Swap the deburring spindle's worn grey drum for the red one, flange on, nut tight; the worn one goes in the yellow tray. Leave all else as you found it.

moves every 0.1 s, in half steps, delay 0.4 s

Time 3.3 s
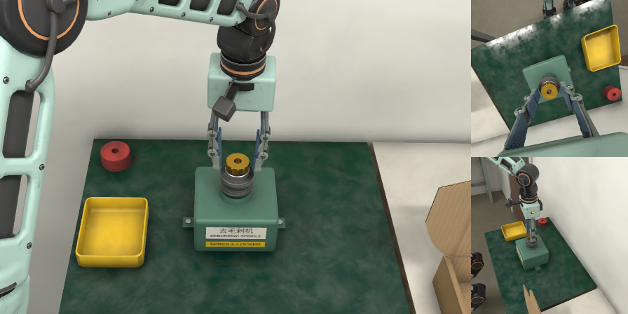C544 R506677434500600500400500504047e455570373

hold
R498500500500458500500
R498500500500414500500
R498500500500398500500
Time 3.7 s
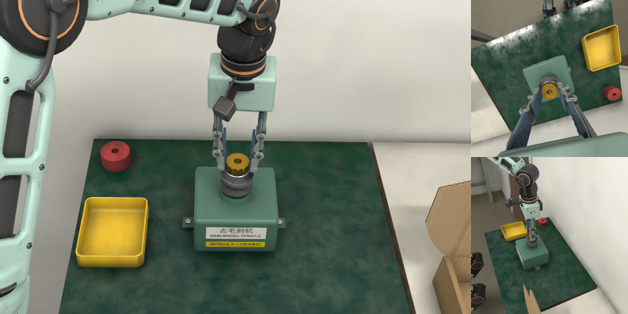C544 R506677434500600500400500505038e455570373

R498500500500398500500
R498500500500398500500
R498500500500398500500
R498500500500398500500
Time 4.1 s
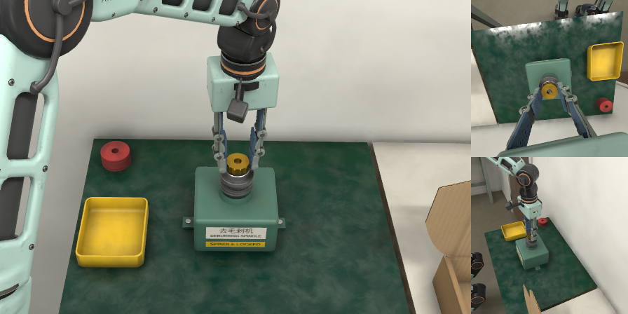C544 R506677434500600500404500473037e457570372

R498500500500398500500
R498500500500398500500
R498500500500398500500
R498500500500398500500
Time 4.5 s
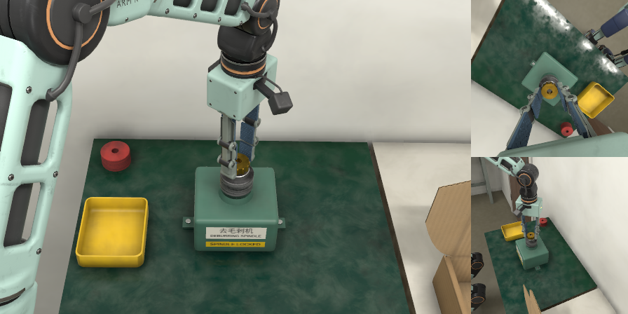C544 R506677434500600500450500413037e461569369

R498500500500398500500
R498500500500398500500e525500486
R498500499500398500500
R498500499500398498500
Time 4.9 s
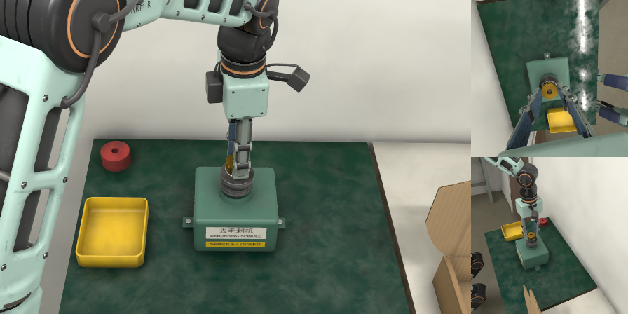C544 R506677434500600500526500403037e465568366

R498500499500398498500
R498500500498398499500
R498500500498396499500
R498500499500396498500
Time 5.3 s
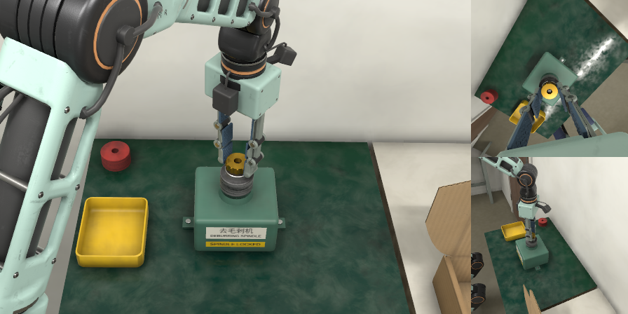C544 R506677434500600500586500449037e470568364

R498500499502398500500
R498500499500398500500
R498500499500398498500
R498500499500398498500
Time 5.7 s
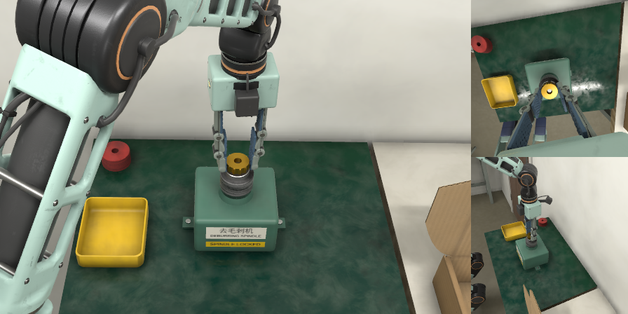C544 R506677434500600500597500524037e474569362

R498498499500396500500
R498498500500398500500
R498498500500398500500e529508485
R498496500500398500500
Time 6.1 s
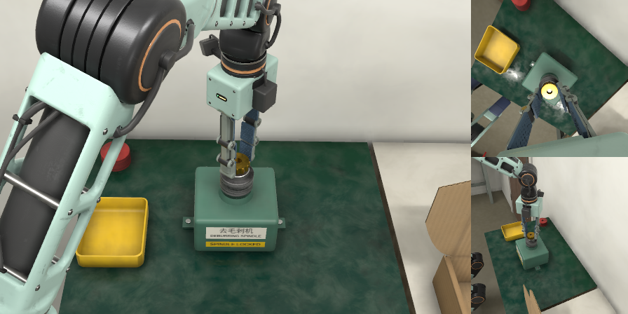C544 R506677434500600500553500585037e478570360

R498496500500404502500
R498496500500440500500
R498496500500480500500
hold
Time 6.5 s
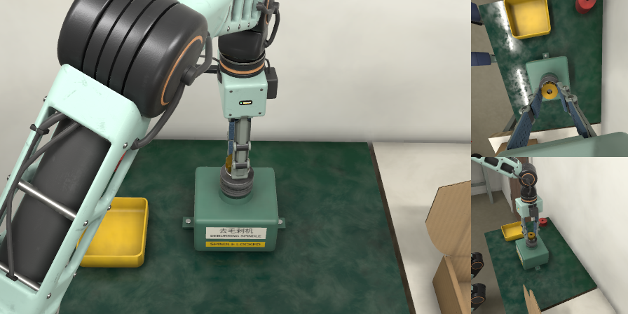C544 R506677434501600500478500598037e483571357

hold
R498498500500504500511
R498502500500512500500
R498502500500550502500
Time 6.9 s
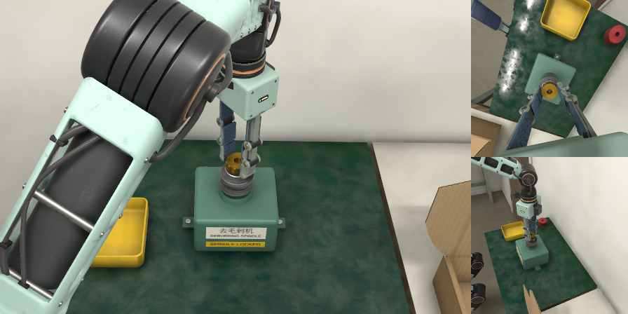C544 R506676434500600500436500577037e486572355

R502502500500590502500
R502500500500606500500
R500500500500608500500
R500500500500610500500
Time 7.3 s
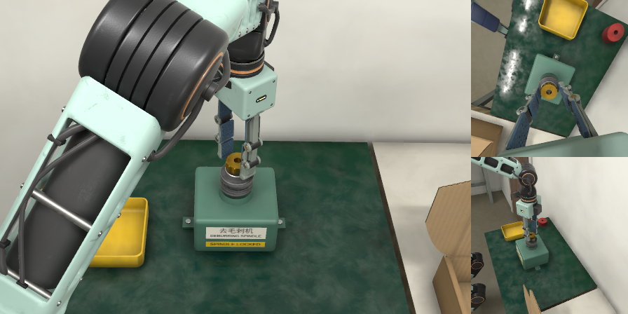C544 R506677434500600500443500582049e486572355

R500500500500610500500
R500498500500610502500
R500500500500610502500
R500500500500608500500
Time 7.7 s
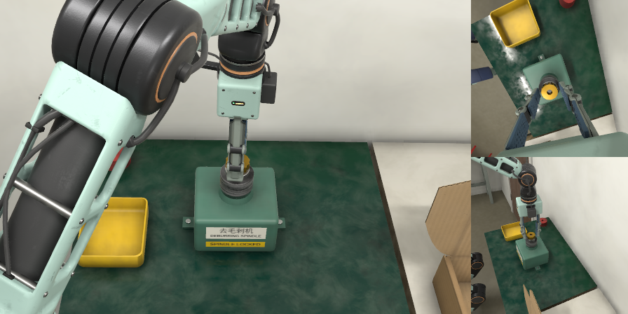C544 R506677434500600500519500598049e481570358

R500500500500610500500
R500500500500608500500
R502500500500608502500
R500500500500610502500
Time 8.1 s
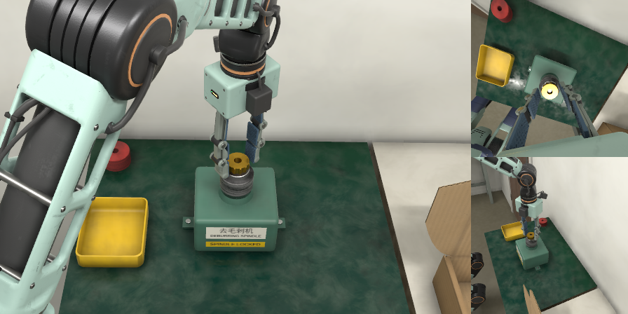C544 R506677434500600500586500552049e476569360

R500500500500610500500
R500500500500608500500
R500500500500608500500e487500507
R500500500500608500500
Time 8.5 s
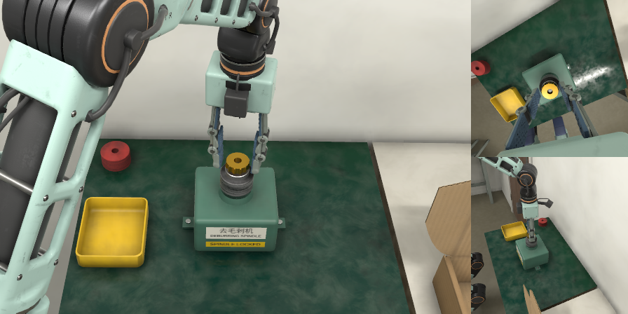C544 R506677434500600500596500471049e471568363

R500500500500608500500
R500500500500608500500
R500500500500610500500
R500500500502610501500
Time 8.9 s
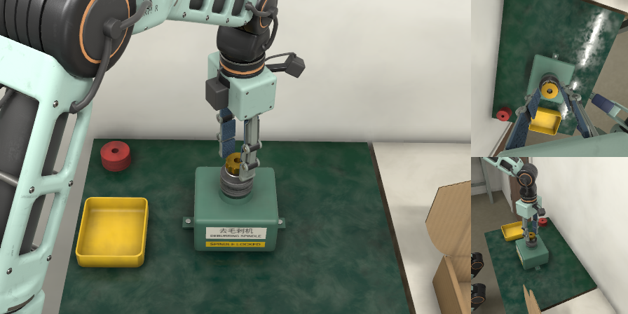C544 R506677434500600500543500410049e467568365

R500500500502610501500
R500498500500610500500
R500500500500610500500
R500500500500606500500
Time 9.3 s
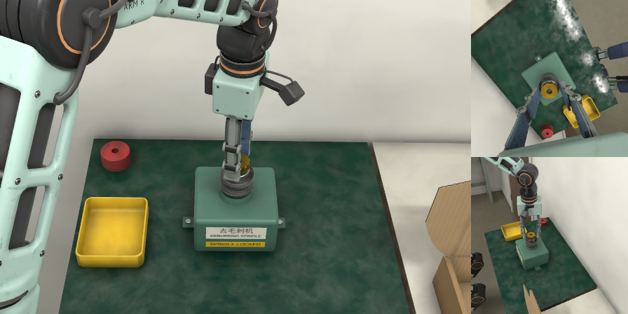C544 R506677434500600500463500407049e462569368

R500500498500600500471
R500500500500564500500
R500500500500526500500
hold
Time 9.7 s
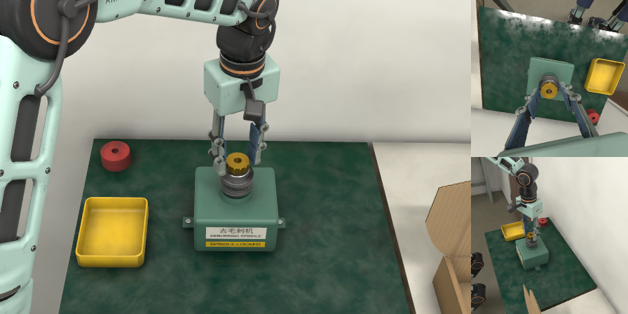C544 R506677434500600500406500465049e458569370

hold
R498500500500500500500
hold
hold
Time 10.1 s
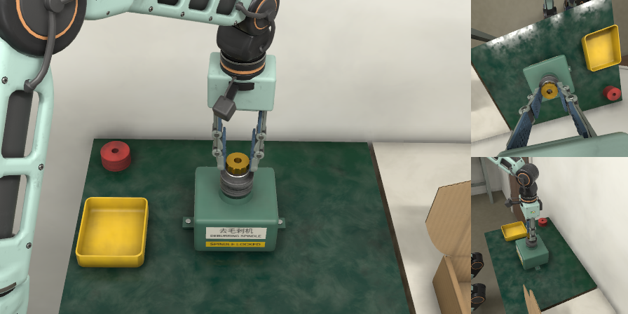C544 R506677434500600500400500504038e455570372

R498500500500454500500
R498500500500406500500
R498500500500390500500
R498500500500388500500
R498500500500390498500
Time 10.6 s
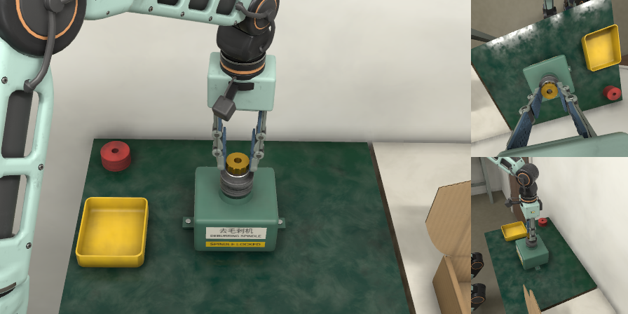C544 R506677434500600500400500505037e455570372

R498500500500390498500
R498500500500390500500
R498500500500388500500
R498500500500388500500e527498485
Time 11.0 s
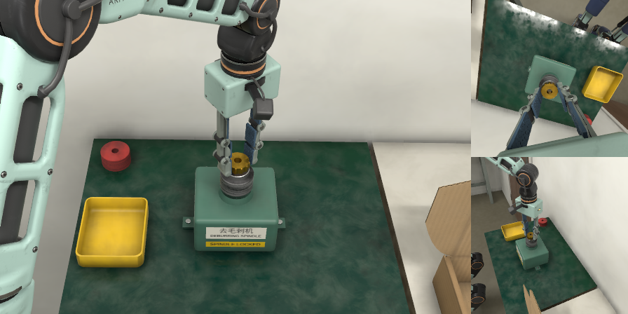C544 R506677434500600500425500434037e459569370

R498500500500390500500
R498500500498390500500
R498500500498388500500
R498500500498390500500
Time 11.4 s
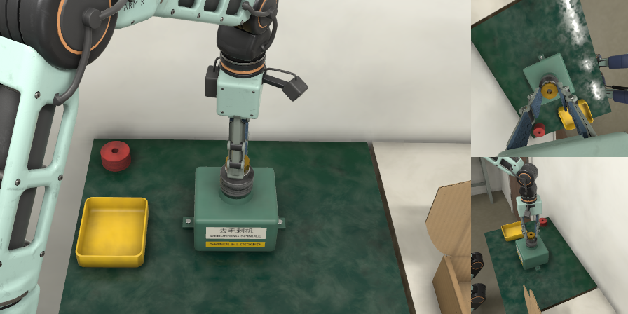C544 R506676434500600500498500400037e463568367

R498500500498390499500
R498500500500390498500
R498500500500390498500
R498500500500390498500
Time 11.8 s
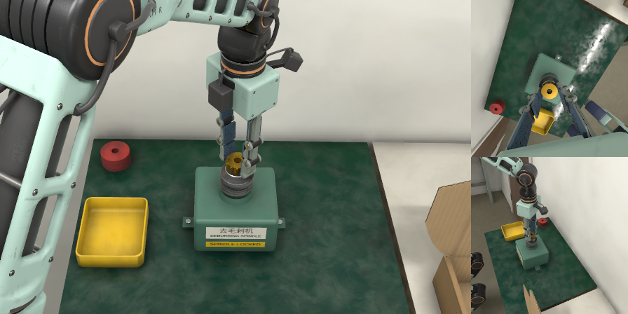C544 R506676434500600501573500432037e468568364

R498500500500388498500
R498500500500388498500
R498500500500390498500
R498500500501392498500
